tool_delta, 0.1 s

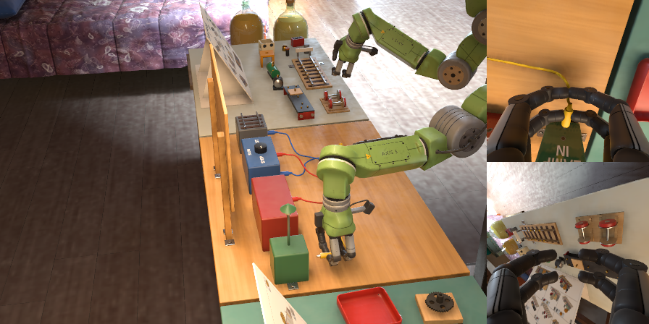R 284 821 1981, -24 79 57, -13 56 -82, 28, tips 18 -22 131, 18 22 130, -18 22 130, -18 -22 131. L 166 939 1117, 1 100 0, 24 0 -97, 0, tips 19 6 130, 18 -5 130, -18 -11 129, -18 11 129. Base. Camera 970, -3 51 86, 100 5 0

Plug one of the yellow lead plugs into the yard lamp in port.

R501499500500500500500t500500500i500500500m500500500r500500500 L496499502499500499501t500484487i500525480m500524483r500476483 B500500500
